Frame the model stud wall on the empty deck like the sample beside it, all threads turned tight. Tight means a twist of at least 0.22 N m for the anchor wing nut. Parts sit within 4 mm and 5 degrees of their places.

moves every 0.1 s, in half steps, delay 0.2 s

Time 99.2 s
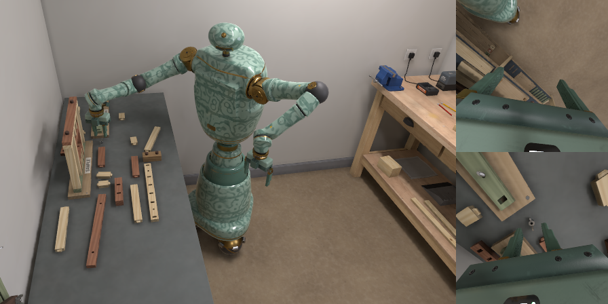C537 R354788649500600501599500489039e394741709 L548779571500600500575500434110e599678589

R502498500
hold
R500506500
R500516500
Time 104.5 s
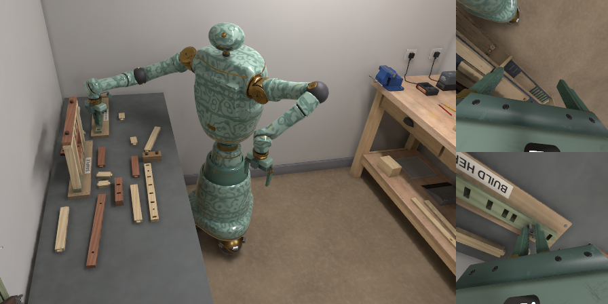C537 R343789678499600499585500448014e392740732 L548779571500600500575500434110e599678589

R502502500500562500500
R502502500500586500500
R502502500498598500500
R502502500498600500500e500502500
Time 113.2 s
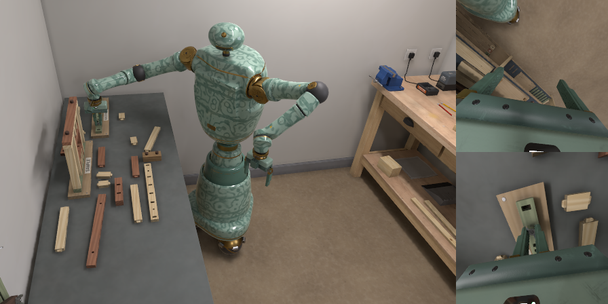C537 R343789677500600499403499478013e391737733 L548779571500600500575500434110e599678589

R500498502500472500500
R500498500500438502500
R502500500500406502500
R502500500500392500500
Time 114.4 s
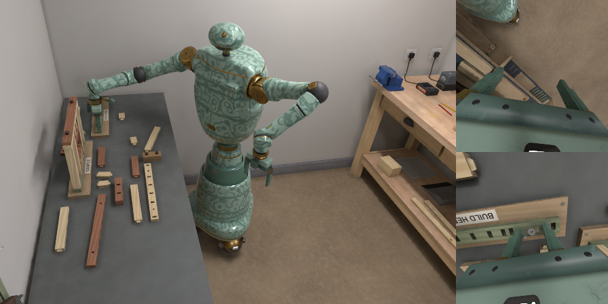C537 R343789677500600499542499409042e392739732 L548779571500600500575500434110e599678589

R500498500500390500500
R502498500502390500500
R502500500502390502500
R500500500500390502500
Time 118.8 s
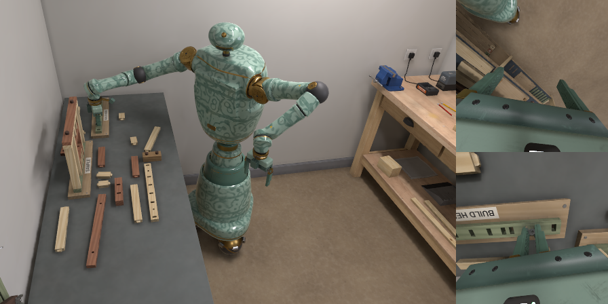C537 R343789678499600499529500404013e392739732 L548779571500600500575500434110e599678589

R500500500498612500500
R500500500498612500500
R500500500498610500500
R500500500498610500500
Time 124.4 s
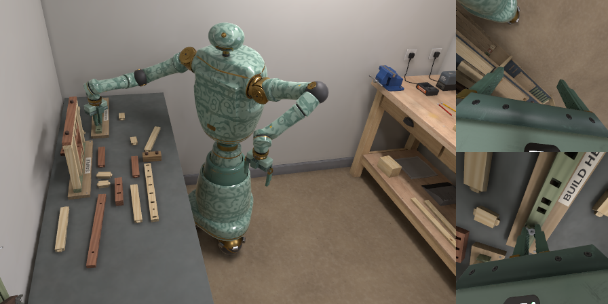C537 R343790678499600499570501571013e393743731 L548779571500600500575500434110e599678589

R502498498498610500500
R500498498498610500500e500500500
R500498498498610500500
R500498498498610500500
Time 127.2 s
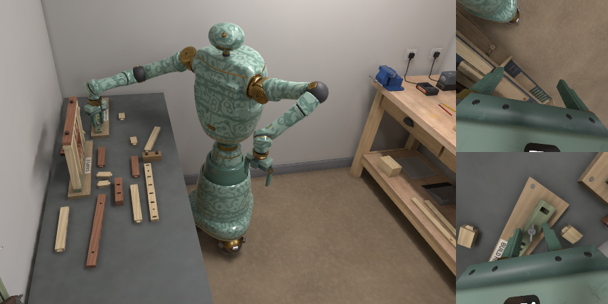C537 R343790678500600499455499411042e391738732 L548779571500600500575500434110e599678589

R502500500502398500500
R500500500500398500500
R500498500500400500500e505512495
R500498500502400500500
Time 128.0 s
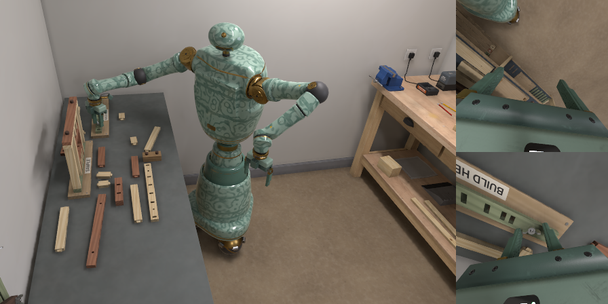C537 R343790677499600499586500449042e393741731 L548779571500600500575500434110e599678589

R500498500502472500460
R500498500500504500500
R500498500500530500500
R500498500498562500500
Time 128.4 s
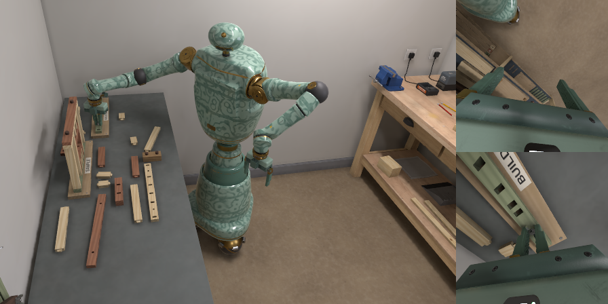C537 R343790678499600499599500485013e393741731 L547779571500600500575500434110e599678589

R500498500498588500500
R500498500498600500500
R500498500500602500500
R500498500500602500500
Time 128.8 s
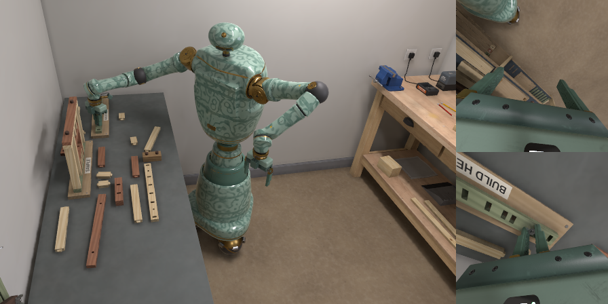C537 R343790678499600499579500439013e392741732 L548779571500600500575500434110e599678589

R500498500498602500500
R500498500498602500500
R500498500498600500500e500500500
R500498500498600500500
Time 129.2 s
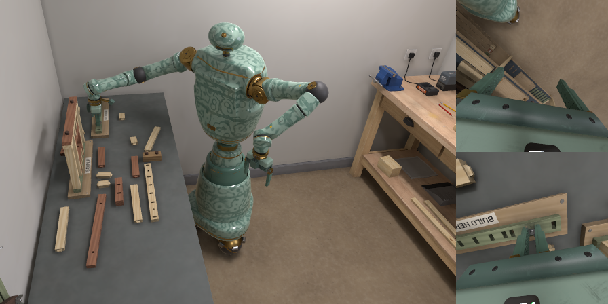C537 R343790678499600499515499401013e392739732 L548779571500600500575500434110e599678589

R500498500498602500500
R500498500498602500500
R500498500500602500500
R500498500500602500500
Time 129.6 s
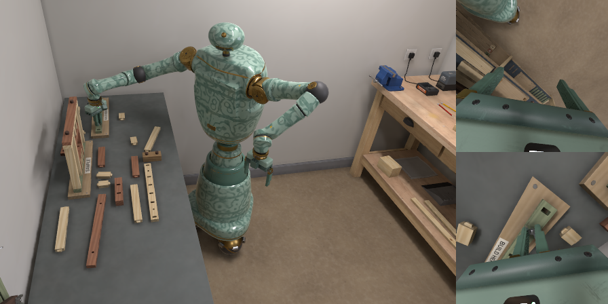C537 R343790678500600499443499418013e392739732 L548779571500600500575500434110e599678589

R500498500500594500500
R500498500498558500500
R500498500498522500500
hold
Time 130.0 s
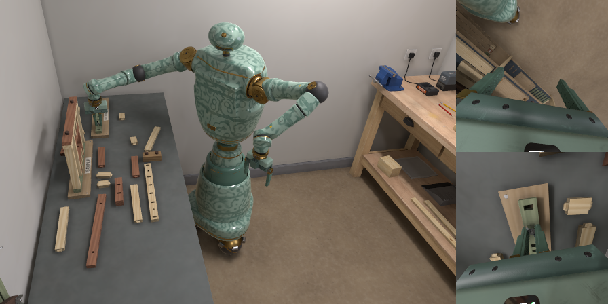C537 R343790678500600499403499474013e391737733 L548779571500600500575500434110e599678589

hold
R500498500500488502529
R500498500500470502500
R502500500502442500500
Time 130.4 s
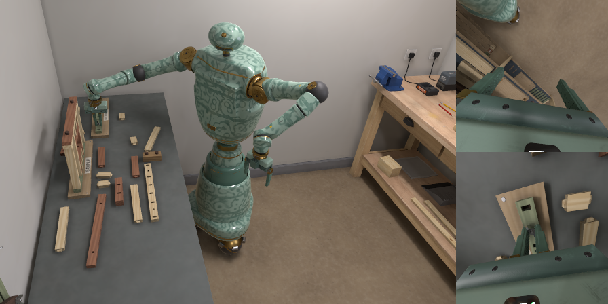C537 R343790678500600499403499477013e391737733 L548779571500600500575500434110e599678589

R502500500502414500500
R500500500500402500500
R500498500500400500500
R500498502502400500500
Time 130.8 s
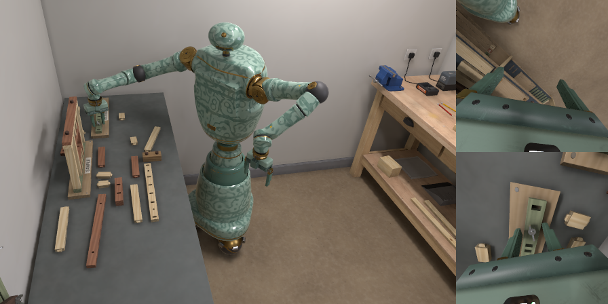C537 R343790677499600499425499433042e391738733 L548779571500600500575500434110e599678589

R502500502502400500500e505512495
R502500500500400500500
R500500500500398500500
R500498500502398500500
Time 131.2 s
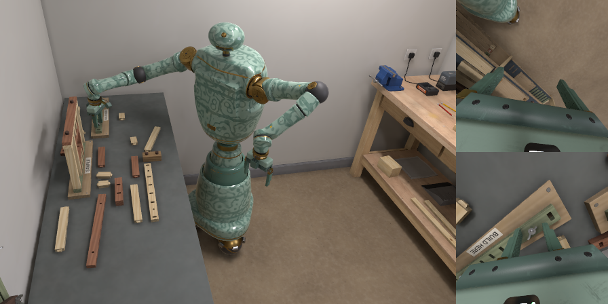C537 R343790678499600499491499400042e392739732 L548779571500600500575500434110e599678589

R500500500502400500500
R500500500500400500500
R502500500500400500500
R502500500500400502500
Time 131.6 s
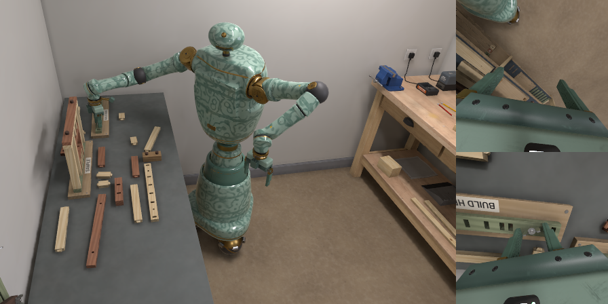C537 R343790677500600499561499421042e392740731 L548779571500600500575500434110e599678589

R500498500500406502460
R500498502502436500460
R500498500500468500471
hold
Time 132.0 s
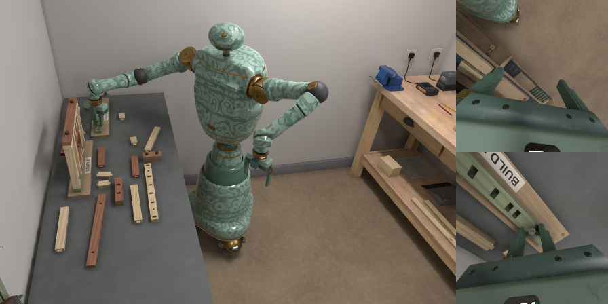C537 R343790678499600498598500479014e393741732 L548779571500600500575500434110e599678589

R500498500500498500500
hold
hold
R500498500500516500500
R500498500500534500500
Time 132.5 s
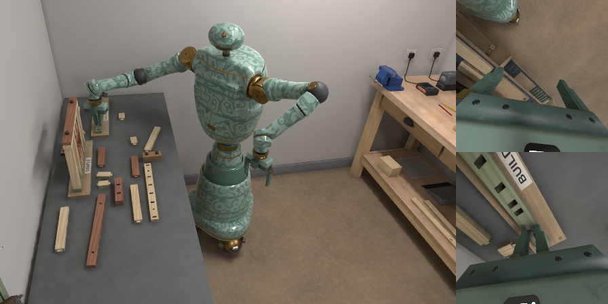C537 R343790678500600499599500488013e393741731 L548779571500600500575500434110e599678589

R500498500500552500500
R500498500500564500500
R500498500500568500500
R500498500500568500500
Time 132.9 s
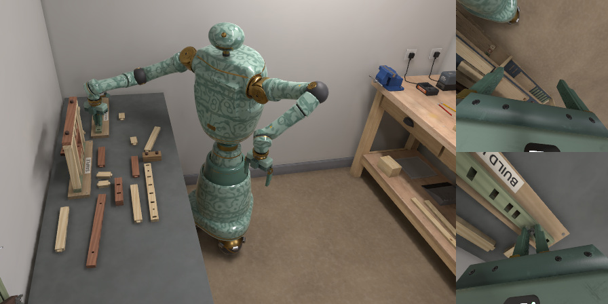C537 R343790678500600499594500465013e392741731 L548779571500600500575500434110e599678589

R502498500500566500500e502504502
R502498500498562500500
R502498500498558500500
R502498500500558500500
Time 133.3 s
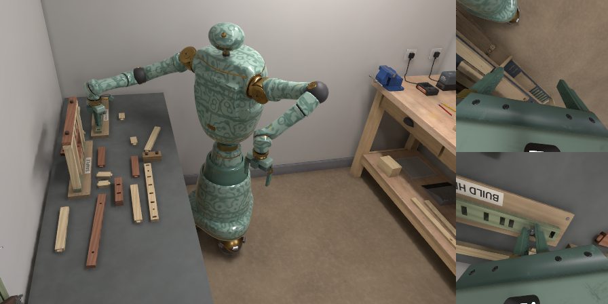C537 R343790678500600499565500424013e392740732 L548779571500600500575500434110e599678589

R500498500500558500500
R500498500500556500500
R500498500498544500500
R500498500500484500500
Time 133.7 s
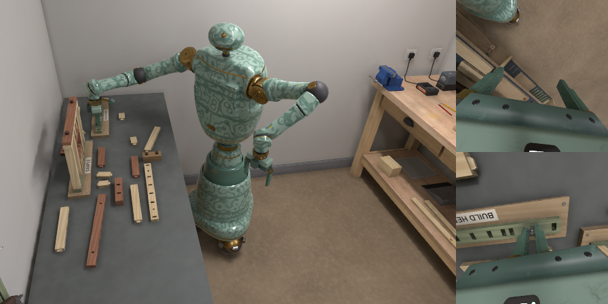C537 R343790678499600499528499404013e392740732 L548779571500600500575500434110e599677589

hold
hold
hold
hold
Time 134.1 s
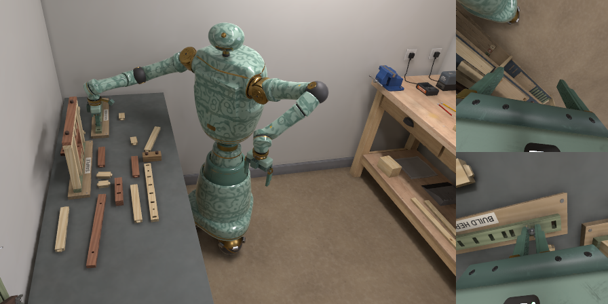C537 R343790678499600499525499403013e392740732 L548779571500600500575500434110e599678589

R502500500500512500500
R502500500500524500500
R502500500500526500500
R500500500500522500500
R500500500498516500500
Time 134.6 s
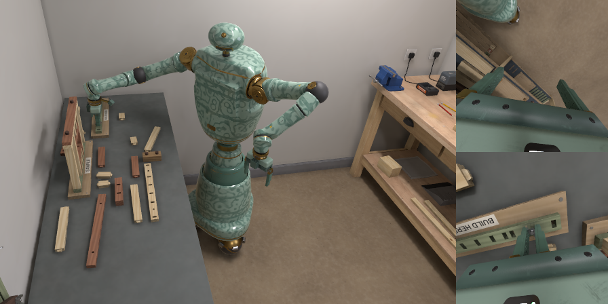C537 R343790678499600499517500401013e392740732 L548779571500600500575500434110e599678589

hold
hold
R500500500500502500528
hold
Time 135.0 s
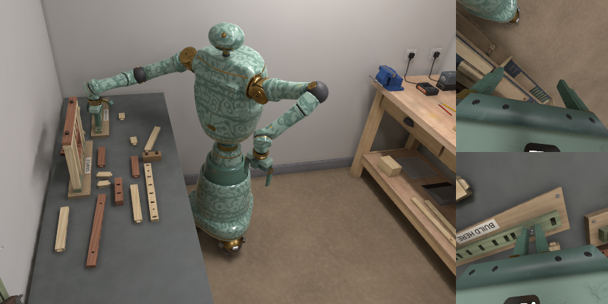C537 R343790678500600499507499400014e392739732 L548779571500600500575500434110e599678589

hold
hold
R500496502
R502492502
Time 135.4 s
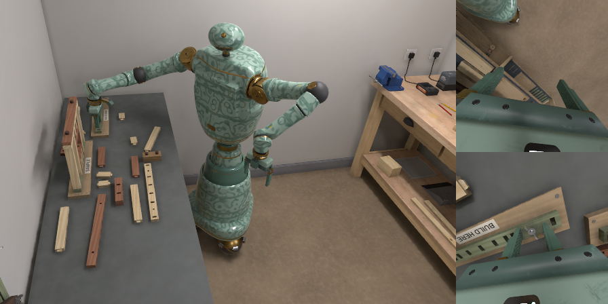C537 R343790677500600499507499400042e392739732 L548779571500600500575500434110e599678589

R502486500
R503474496500500502500
R504464489499500506514
R514466466500500512500
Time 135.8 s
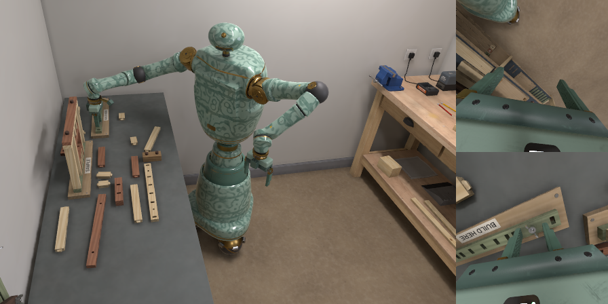C537 R343788678499600499506499400042e392739732 L548779571500600500575500434110e599678589

R525474442498500520500
R532486423499498530500
R537494411497498538500
R538498405496498542500
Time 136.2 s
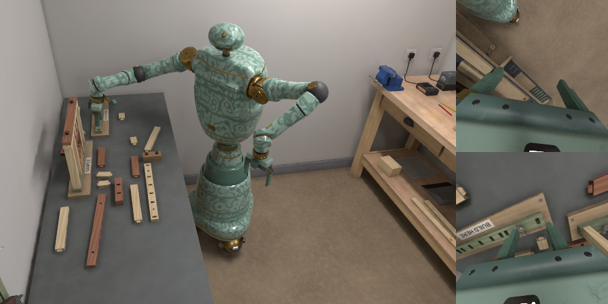C537 R347781668487599498506499400056e391738731 L548779571500600500575500434110e599678589

R538500405496498544500
R538500405496498544500
R538500405496496542500
R540500406497496536500
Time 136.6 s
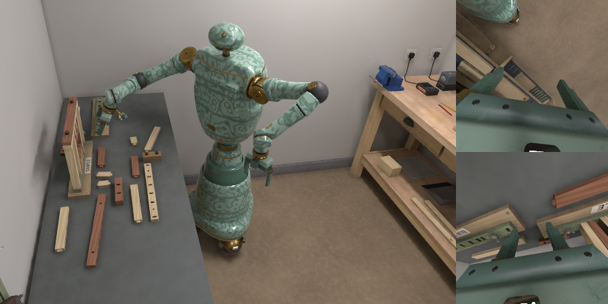C537 R355781648457590496508500400056e393743722 L548779571500600500575500434110e599677589

R539502411497498528500
R533502433497500516500
R522502457499500506500
R510500479
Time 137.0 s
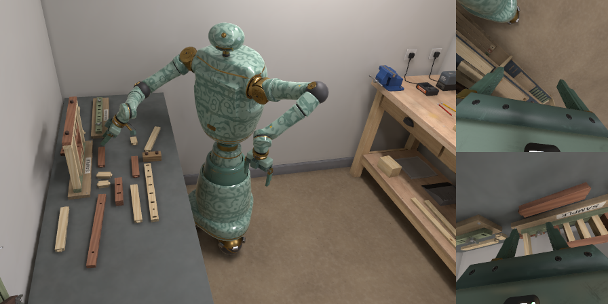C537 R363782628437578494509500400056e399748706 L548779571500600500575500434110e599677589

hold
hold
hold
B501502500
B505507500
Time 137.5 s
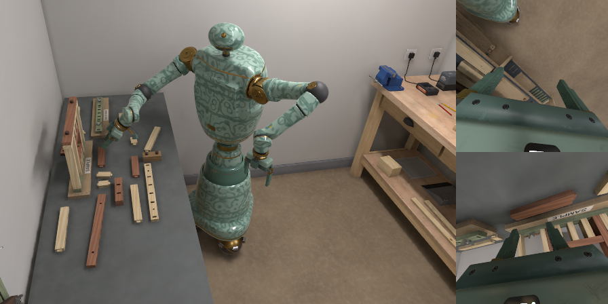C537 R365782624436577494509500400056e401749700 L548779571500600500575500434110e599678589

B510514500
B515521500
B519527500
B523532500
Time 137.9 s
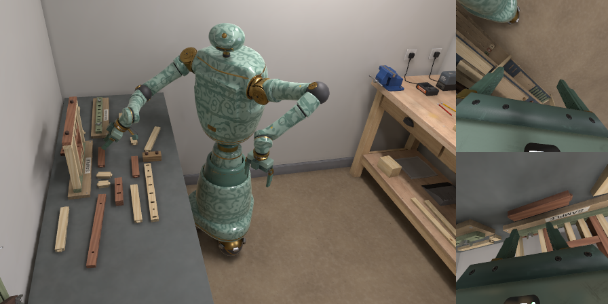C537 R365782621436577494509500400056e402749696 L548779568500600500575500434110e600677586

B525535501
B525535501
B524534500
B523533500
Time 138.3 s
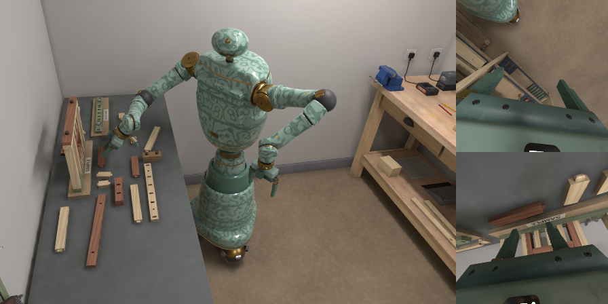C537 R369782605436577494510500400056e406749680 L552779551500600500575500434110e604677570

B520529500
B517523500
B512517500
B507510500
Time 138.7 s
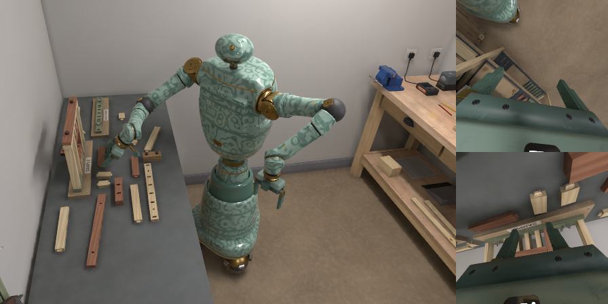C537 R374782588436577494510500400056e410749664 L557780534500600500575500434110e608677553

hold
hold
hold
hold
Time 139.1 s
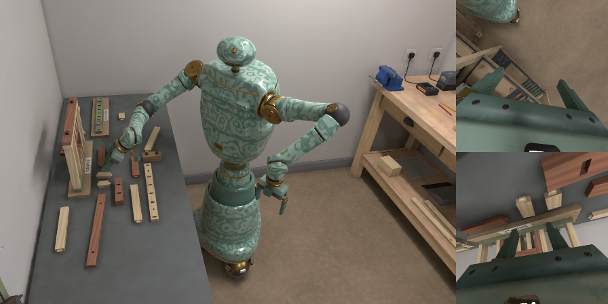C537 R375782582436577494510500400056e411749658 L558780529500600500575500434110e610678547

hold
R500514502
R499530504
R497546506
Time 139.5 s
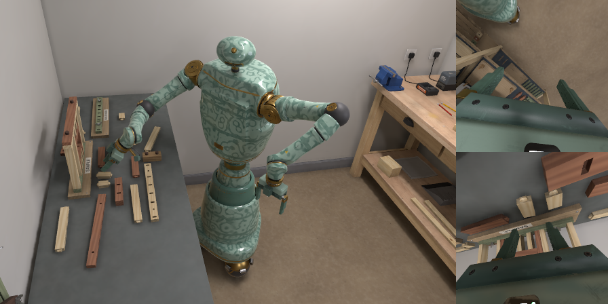C537 R375782582436577494510500400056e411749658 L558779529500600500575500434110e610678547

R497554504
R499548504
R502534502498500500500
R500518500
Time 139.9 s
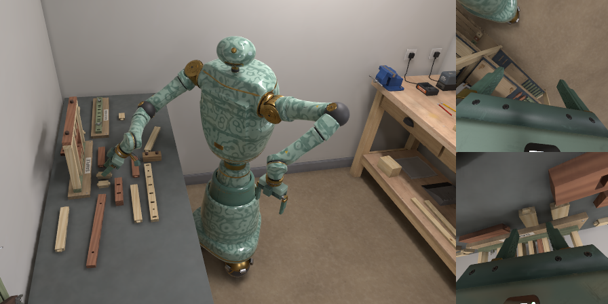C537 R374791583436577494509500400056e413751659 L558779529500600500575500434110e610678547

R500510500
hold
hold
R500500502500500500460
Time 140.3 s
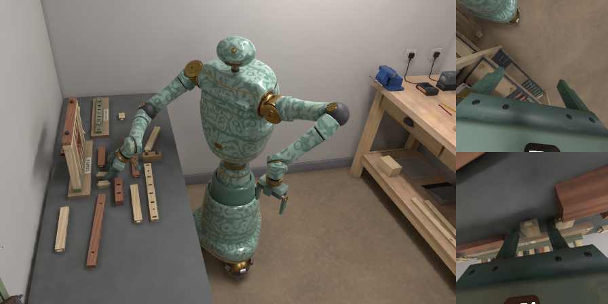C537 R374796583436577493509499400056e413753659 L558779529500600500575500434110e610677547

R500500502500500500460
R500500500500500500461
R502498500
hold
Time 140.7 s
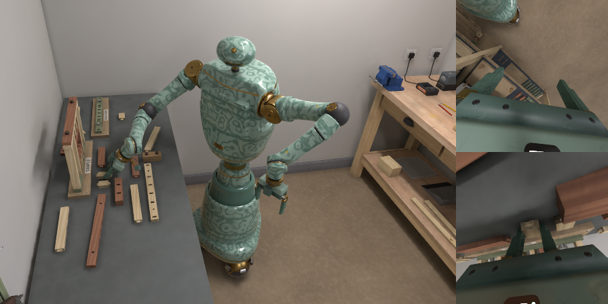C537 R374796583436577493509499400031e413753659 L558779529500600500575500434110e610678547

hold
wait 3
R500492500
R500482502
R502472511
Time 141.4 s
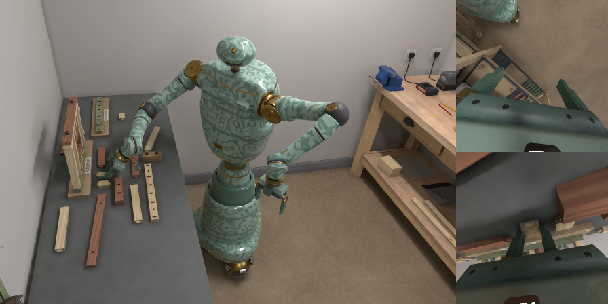C537 R374796583436577493509499400031e414753659 L558779529500600500575500434110e610678547

R508464526e485492526
R517466554501494494500
R526474580503484486500
R530484601506476479500
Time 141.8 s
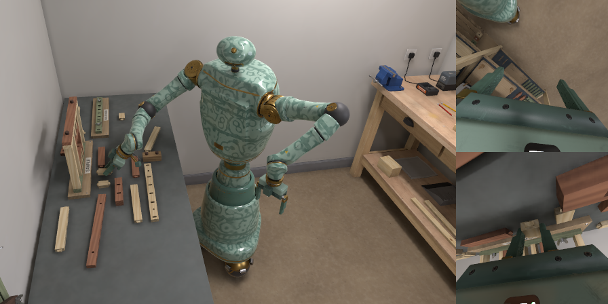C537 R375791585436577493510499400031e412752662 L558779529500600500575500434110e610678547

R531488611509470471500
R526488614512464466500
R515488617515460464500
R505490615519458463500
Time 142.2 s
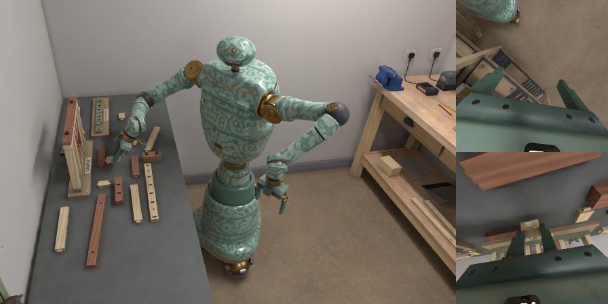C537 R381787605450585486526499403031e407749685 L558779529500600500575500434110e610678547

R498488613521458463500
R490486608523456464500
R485484605526456466500
R481484604530456469500
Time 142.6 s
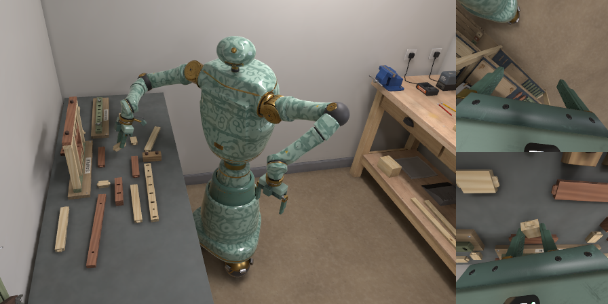C537 R383785630478597486554501416031e404735709 L558779529500600500575500434110e610678547

R477486604532456471500
R473486603533458474500
R469484602535458478500
R463482603538456482500
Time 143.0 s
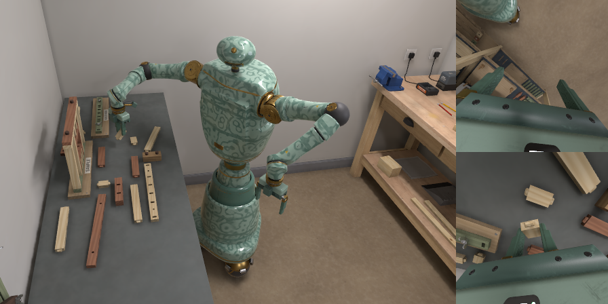C537 R379782652502600503579500438031e405725718 L558779529500600500575500434110e610678547

R459482604539456485500
R452482605541456487500
R444480604541456489500
R434478604542456493500
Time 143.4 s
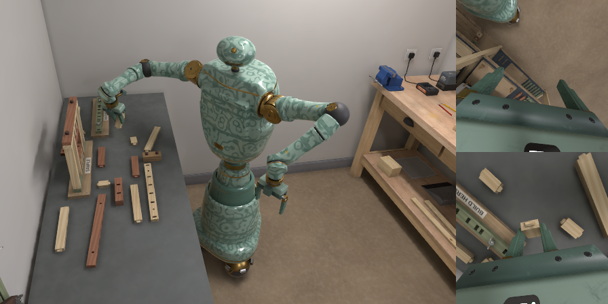C537 R372778674511594532594501466031e404722718 L558779529500600500575500434110e610678547

R424478602541456497500
R413478596538460501500
R407480587534464502500e502510498
R411484577530468505500
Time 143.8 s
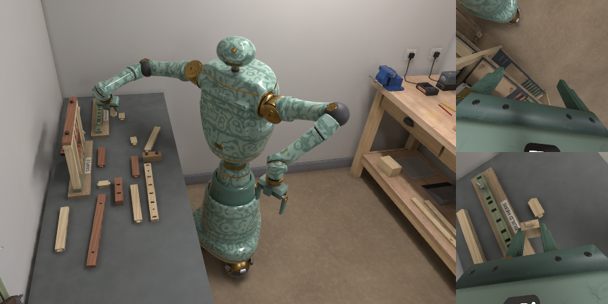C537 R358774696501580560600500498031e404721718 L558779529500600500575500434110e610678547

R416490568523474506500
R433504553513484504500
R455516536
R476518520
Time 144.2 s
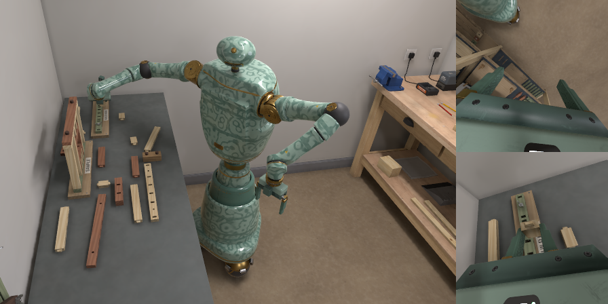C537 R340771713485566574598500520031e404724717 L558779529500600500575500434110e610678547

R490516508
R498510502
R500508500
R500506500
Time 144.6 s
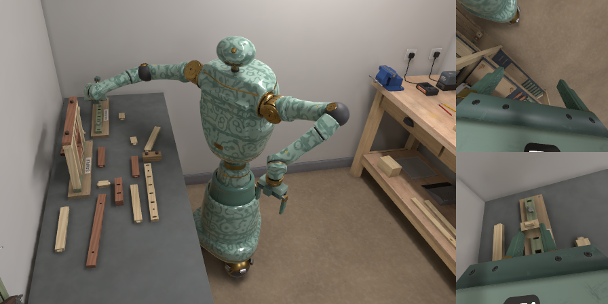C537 R333775718482564575597501523031e404726715 L558779529500600500575500434110e610678547

R500506502
hold
R500502500
hold
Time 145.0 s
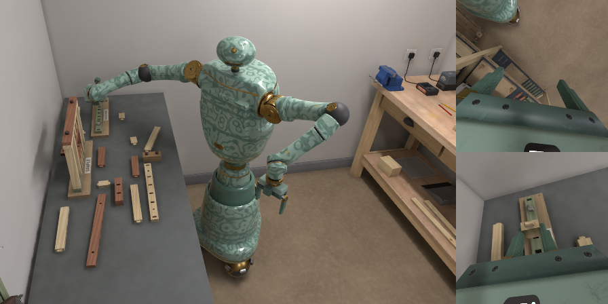C537 R333776718482564575597501523031e404727714 L558779529500600500575500434110e610678547

hold
hold
R500506500
R500512500500498498500
R500516500
